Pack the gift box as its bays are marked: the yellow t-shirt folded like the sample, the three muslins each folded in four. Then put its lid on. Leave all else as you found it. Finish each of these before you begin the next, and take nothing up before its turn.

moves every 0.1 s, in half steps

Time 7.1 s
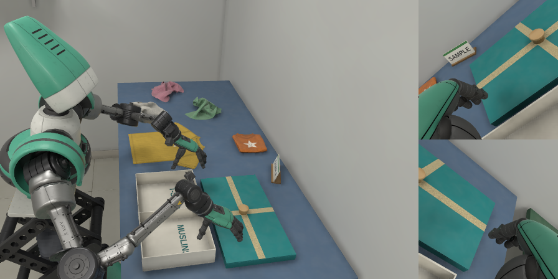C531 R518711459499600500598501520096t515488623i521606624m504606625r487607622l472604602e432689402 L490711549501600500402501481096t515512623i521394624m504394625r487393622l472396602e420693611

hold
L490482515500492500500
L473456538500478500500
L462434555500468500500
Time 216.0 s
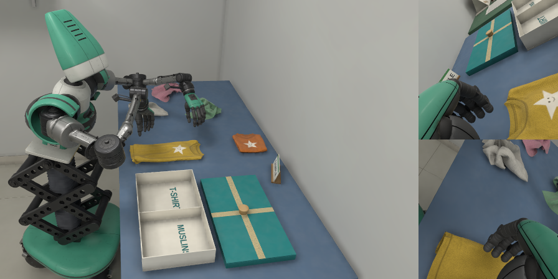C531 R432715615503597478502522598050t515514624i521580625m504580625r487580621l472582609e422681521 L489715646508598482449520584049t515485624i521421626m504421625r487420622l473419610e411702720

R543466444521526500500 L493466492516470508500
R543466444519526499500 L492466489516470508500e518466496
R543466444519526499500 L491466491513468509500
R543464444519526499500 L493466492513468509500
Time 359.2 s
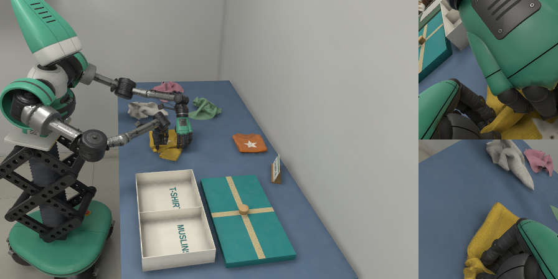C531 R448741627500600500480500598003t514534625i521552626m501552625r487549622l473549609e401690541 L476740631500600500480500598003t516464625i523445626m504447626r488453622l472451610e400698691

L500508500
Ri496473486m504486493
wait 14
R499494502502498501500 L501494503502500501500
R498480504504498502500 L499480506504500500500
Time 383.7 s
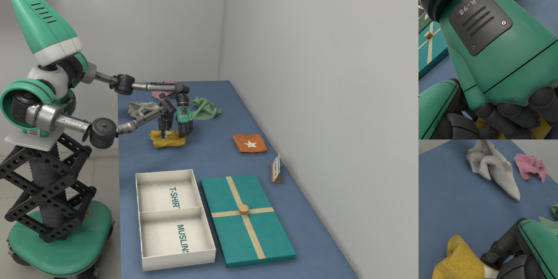C531 R452733645500600500479500598009t513524625i521548625m505548626r488546621l472588610e405687560 L476733648500600500480500598000t517454621i518437626m504443625r488448621l472445609e397697701

R500470500 L500472500
R498470499 L500472500
R497470501 L500472500
R498472499 L499470502
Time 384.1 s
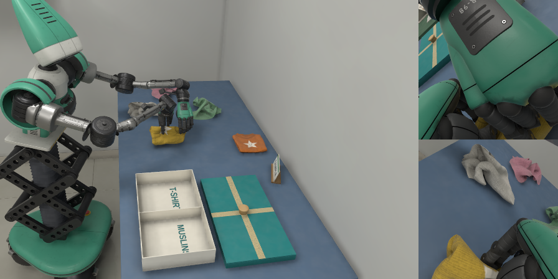C531 R452727645500600500480500598009t513524625i521548625m505548626r488546621l472588610e406684559 L476727648500600500480500598000t517454621i518437626m504443625r488448621l472445609e398695702

R500472500 L501472503
R500482500 L502482501
hold
hold
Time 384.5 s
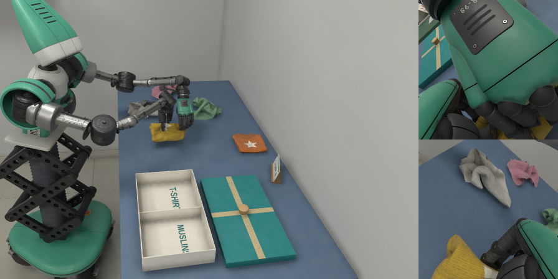C531 R452724645500600500480500598009t513524625i521548625m505548626r488546621l472588610e406683559 L476723648500600500480500598000t517454621i518437626m504443625r488448621l472445609e399694702

hold
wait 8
R498480499 L500480500
R498460499 L500460500
R499446502e507470499 L498448499
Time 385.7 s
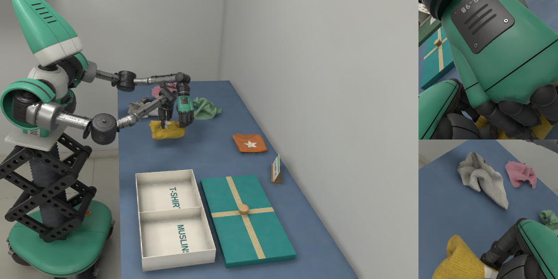C531 R452719645500600500480500598009t513524625i521548625m505548626r488547621l472588610e407682559 L476718648500600500480500598000t517454621i518437626m504443625r488448621l472445609e399693702

R499450502e506470501 L498450499
R500450500 L500450500
R498450499 L500450500
R498450499 L500452500
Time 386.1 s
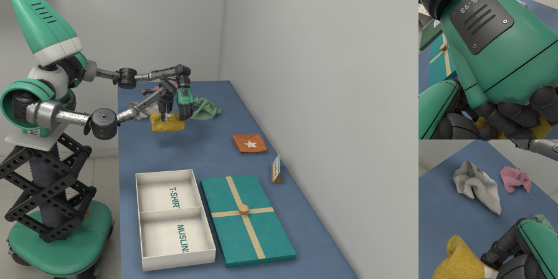C531 R452709645500600500480500598009t513524625i521548625m505548626r488547621l472588610e408676559 L476709648500600500480500598000t517454621i518437626m504443625r488448621l472445609e401689701

R497450501 L500450500
R499448502 L500450500
R500454500 L498454499
R500470500 L498470499
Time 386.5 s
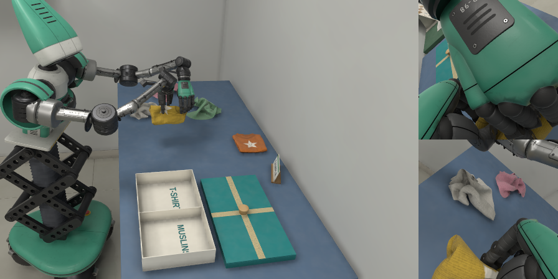C531 R452699645500600500480500598009t513524625i521548625m505548626r488546621l472588610e408672560 L475699648500600500480500598000t517454621i518437626m504443625r488448621l472445609e403684701

R498488499
L501498498
hold
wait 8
B500499500
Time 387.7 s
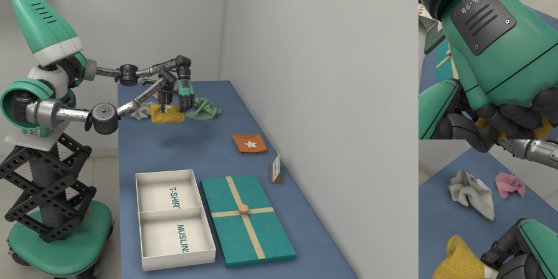C531 R452699645500600500480500598009t513524625i521548625m505548626r488546621l472588610e408671560 L476699648500600500480500598000t517454621i518437626m504443625r488448621l472445609e403683700

B501495500
B501487500
B502478500
L499500493503500499500 B503468500
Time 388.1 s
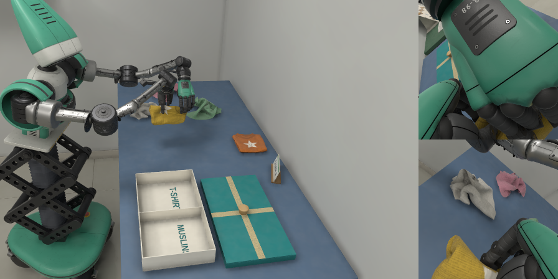C531 R452699641500600499480500598009t513524625i521548625m505548626r488546621l472588610e409671556 L476699644500600499480500598000t517454621i518437626m504443625r488448621l472445609e404683696

L499498493 B505459501
B505451501
B506444501
B506438501
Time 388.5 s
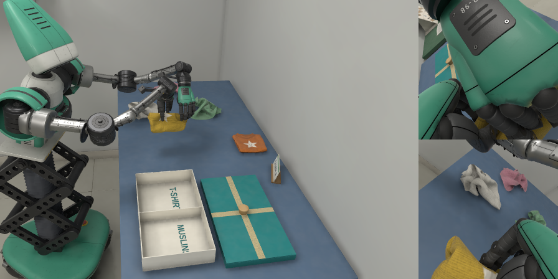C531 R454699622500600500480500598009t513524625i521548625m505548626r488547621l472588610e410671537 L478699625500600500480500598000t517454621i518437626m504443625r488448621l472445609e405683677

B507433501
B507430501
B507427501
B507425501
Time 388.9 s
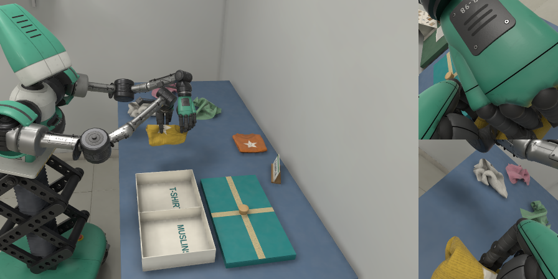C531 R456699598500600500479500598009t513524625i521548625m505548626r488547621l472588610e413671509 L479699601500600501479499598000t517454621i518437626m504443625r488448621l472445609e407683649

B507425501
B508427501
B508430501
B507434500
